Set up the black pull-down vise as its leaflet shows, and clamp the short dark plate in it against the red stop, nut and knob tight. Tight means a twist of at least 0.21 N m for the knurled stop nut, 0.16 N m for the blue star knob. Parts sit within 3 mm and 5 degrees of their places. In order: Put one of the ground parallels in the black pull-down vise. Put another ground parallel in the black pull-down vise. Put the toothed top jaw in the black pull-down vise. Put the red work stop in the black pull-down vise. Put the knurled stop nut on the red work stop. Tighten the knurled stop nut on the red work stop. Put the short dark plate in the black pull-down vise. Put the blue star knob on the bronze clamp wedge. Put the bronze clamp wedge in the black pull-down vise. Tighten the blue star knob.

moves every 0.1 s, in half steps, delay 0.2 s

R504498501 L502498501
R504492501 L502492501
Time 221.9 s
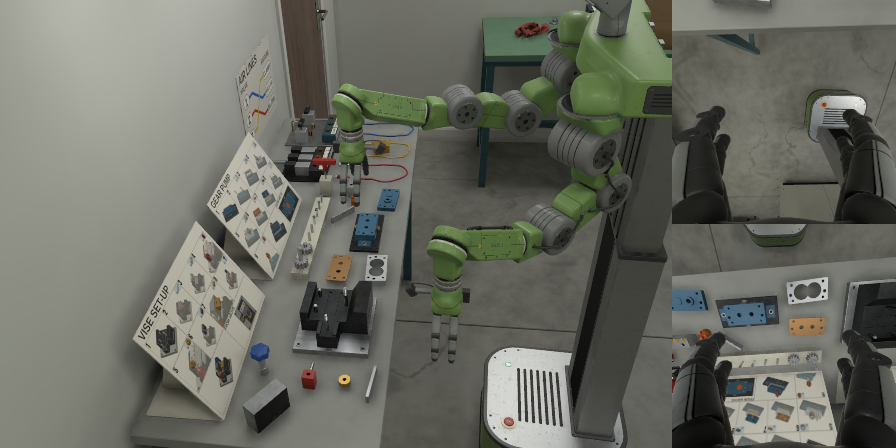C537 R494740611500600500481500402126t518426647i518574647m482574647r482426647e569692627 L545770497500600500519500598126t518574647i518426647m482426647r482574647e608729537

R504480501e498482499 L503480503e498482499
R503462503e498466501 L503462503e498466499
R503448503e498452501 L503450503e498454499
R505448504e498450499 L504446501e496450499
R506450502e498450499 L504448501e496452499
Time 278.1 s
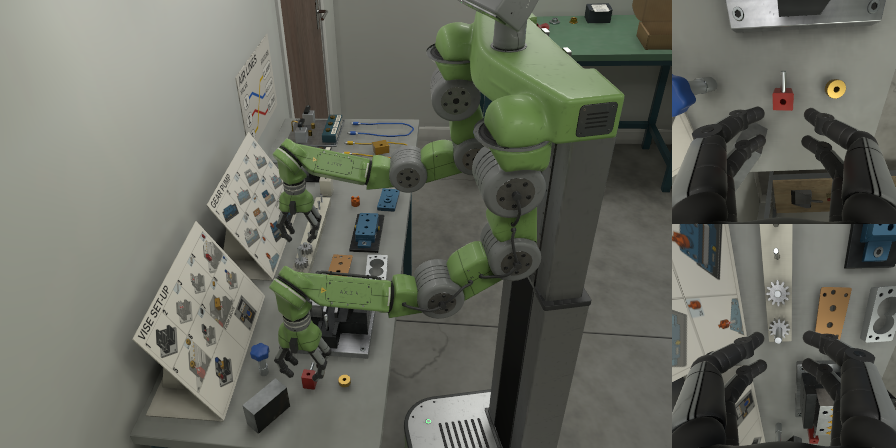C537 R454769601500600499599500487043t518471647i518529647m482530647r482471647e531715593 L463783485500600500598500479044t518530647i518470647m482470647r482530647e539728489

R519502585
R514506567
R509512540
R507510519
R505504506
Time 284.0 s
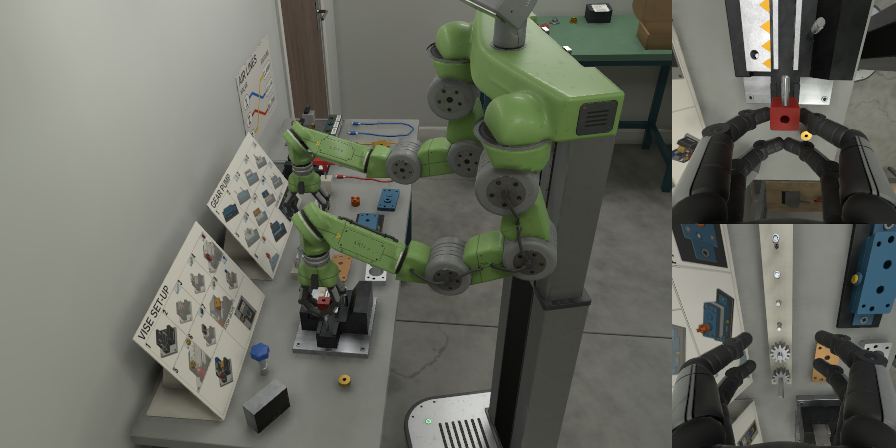C537 R458771623500600500599499487070t519457647i518543647m482543647r482457646e531716599 L473765516500600500599500486024t518520646i518480646m482494642r482506641e546721497

hold
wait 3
L502502499502498499500
L502506499503496497500
L502508499
L502506499
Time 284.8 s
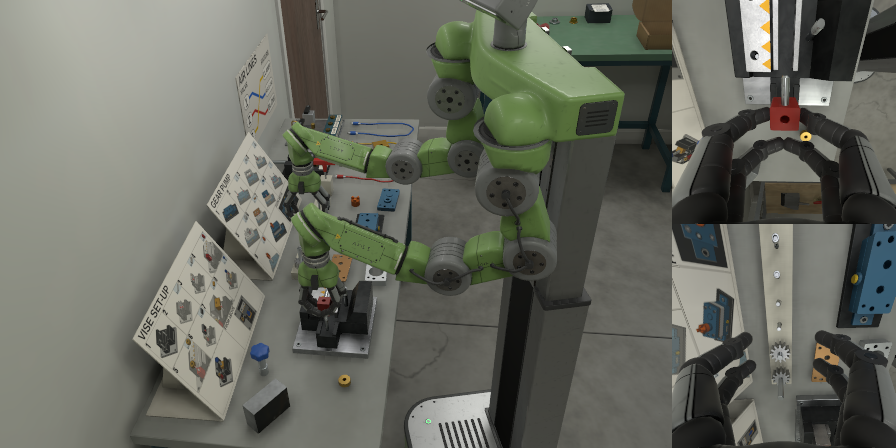C537 R458771623500600500599499487070t519457647i518543647m482543647r482457646e531716599 L473766516501600501599499486024t518520646i518480646m482494642r482506641e546721497

L502504499
L502504499
L502504499
L502504499
L502502501
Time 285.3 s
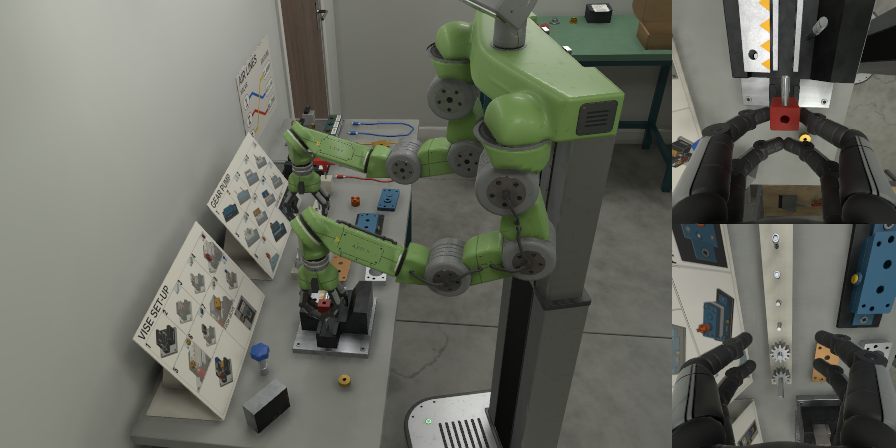C537 R458771623500600500599499487070t519457647i518543647m482543647r482457646e531716599 L473768516502600501599499487024t518520646i518480646m482494642r482506641e546721497

L502502501
L502504499
hold
L502502499
hold
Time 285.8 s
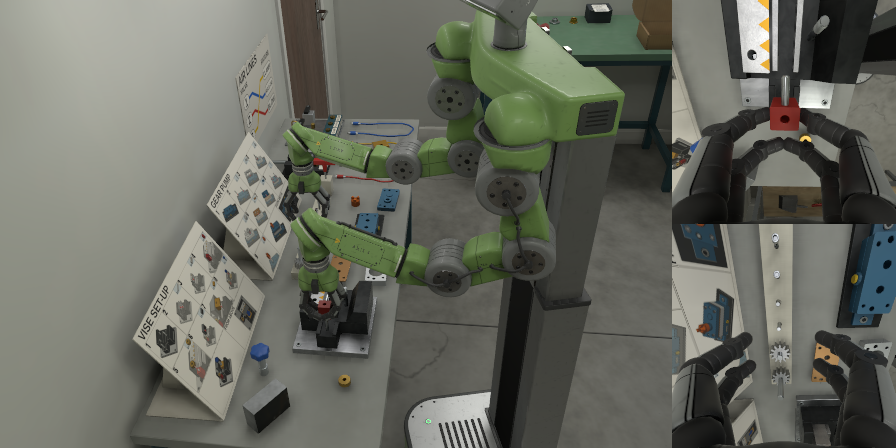C537 R458771623500600500599499487070t519457647i518543647m482543647r482457646e531716599 L473769516502600501599499487024t518520646i518480646m482494642r482506641e546722497

hold
hold
L502510499
L502524499
L502538499
L502544499
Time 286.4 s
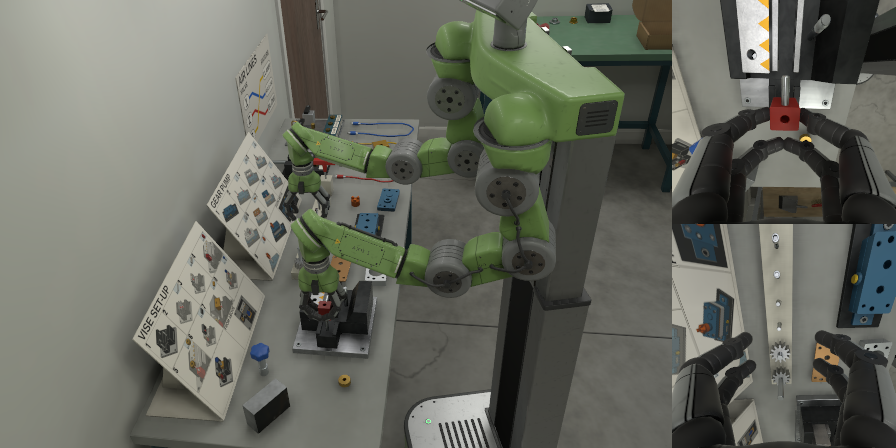C537 R458771623500600500599499487070t519457647i518543647m482543647r482457646e531716599 L473770516501600501599499487024t518520646i518480646m482494642r482506641e546722497

L502538499i500519493r500495498
L502526499
L502518501
L502514501
hold
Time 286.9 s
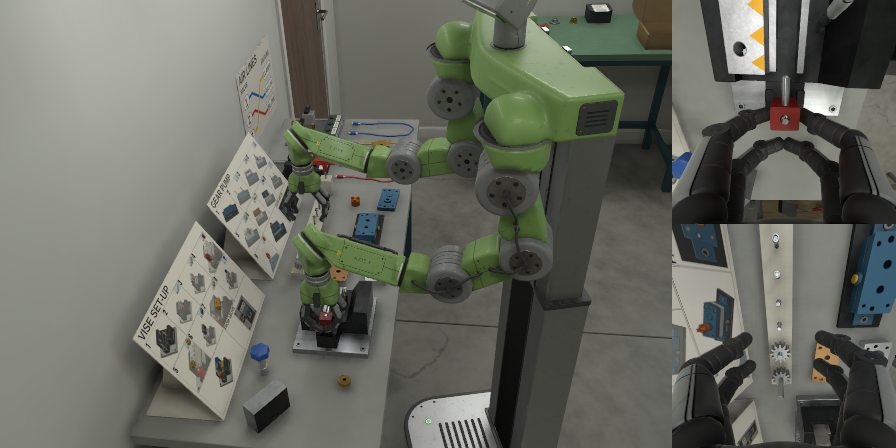C537 R458771623500600500599499487070t519457647i518543647m482543647r482457646e531716599 L473780516502600501599498487025t518520646i518480646m482494642r482506641e547727497

Lm500504498
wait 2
L502502499t500493498i500510497m500502499r500498499
Lt500499500i500500501m500501500r500500501
Lt500501500i500499500m500499500r500501500
Lt500501500i500498500m500498500r500502500
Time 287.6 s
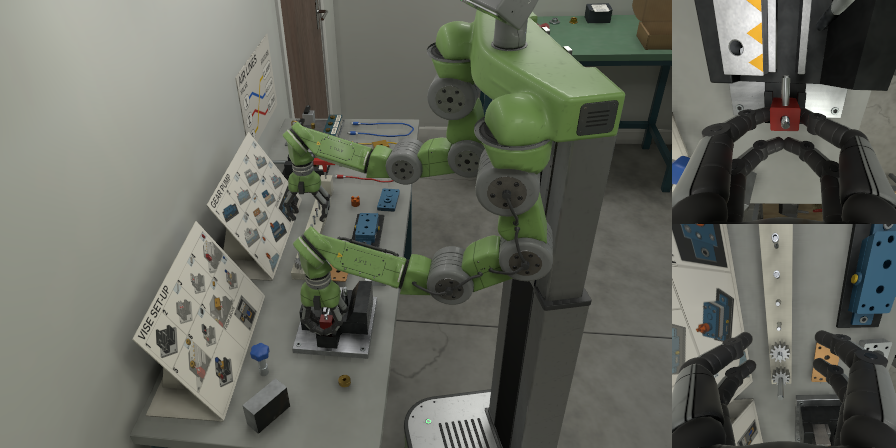C537 R458771623500600500599499487070t519457647i518543647m482543647r482457646e530716599 L473781516501600502599499487026t518521646i518480646m482493642r482507642e547727497

Lt500502500m500498500
Lt500502500i500498500m500497500r500503500
Lt500508500i500493500m500486503r500514503
Lt500506500i500494500m500484504r500516504
Lt500503500i500496500m500485503r500515503
